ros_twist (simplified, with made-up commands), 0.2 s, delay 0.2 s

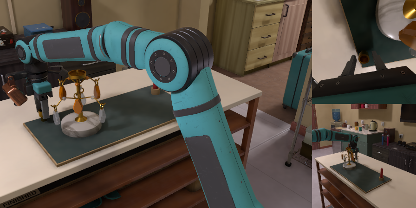R 872 38 45, -1 0 -100, -98 22 1, 47. Camera -57 567 615, 56 -69 -47, -77 -64 3

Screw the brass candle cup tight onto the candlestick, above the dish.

twist: {linear: {x: -0.001, y: 0.004, z: 0.002}, angular: {x: -0.01, y: -0.03, z: 0.00}}
gripper: {position: 0.022}
